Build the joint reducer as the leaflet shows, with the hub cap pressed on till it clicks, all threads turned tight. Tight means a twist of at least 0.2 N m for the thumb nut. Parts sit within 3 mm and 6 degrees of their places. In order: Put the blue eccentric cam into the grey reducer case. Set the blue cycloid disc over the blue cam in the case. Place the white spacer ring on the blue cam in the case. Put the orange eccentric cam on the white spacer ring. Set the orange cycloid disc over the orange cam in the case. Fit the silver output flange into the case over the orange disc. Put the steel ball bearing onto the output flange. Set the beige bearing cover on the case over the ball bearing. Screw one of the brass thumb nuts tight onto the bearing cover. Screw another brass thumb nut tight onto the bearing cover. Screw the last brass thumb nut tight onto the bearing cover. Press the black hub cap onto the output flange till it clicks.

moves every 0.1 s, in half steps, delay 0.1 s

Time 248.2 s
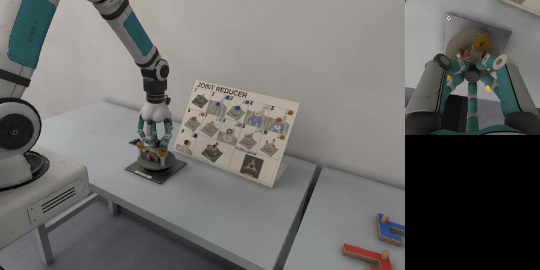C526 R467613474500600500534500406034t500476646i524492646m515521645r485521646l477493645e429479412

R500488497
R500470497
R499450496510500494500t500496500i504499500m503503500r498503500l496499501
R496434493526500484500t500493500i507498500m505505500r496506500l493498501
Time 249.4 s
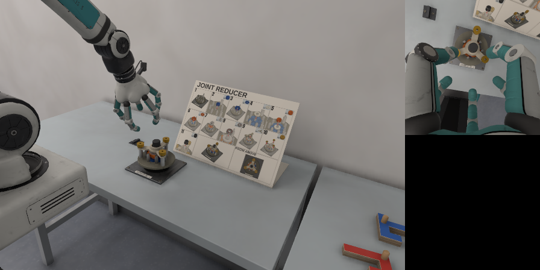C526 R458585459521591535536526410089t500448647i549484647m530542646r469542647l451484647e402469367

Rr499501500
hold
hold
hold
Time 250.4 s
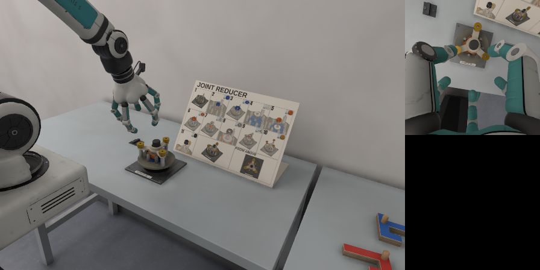C526 R458585459521592534536525410090t500447647i550484646m531543646r469543647l450484647e402469366

done
